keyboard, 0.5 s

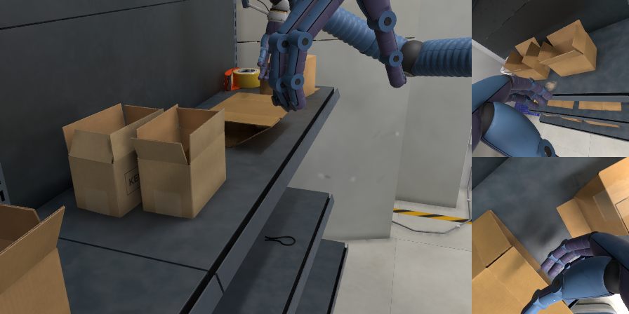R 71 278 1322, -29 66 -69, 15 75 65, 56, tips 15 5 144, 23 76 142, 6 77 142, -10 78 137. L 107 111 443, 0 100 0, 91 0 42, 116, tips 15 27 139, 23 -111 142, 6 -111 142, -11 -111 137. Camera 1248, -1 39 92, 100 2 0

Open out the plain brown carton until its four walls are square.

R> a3 w1 k1 e4 l1
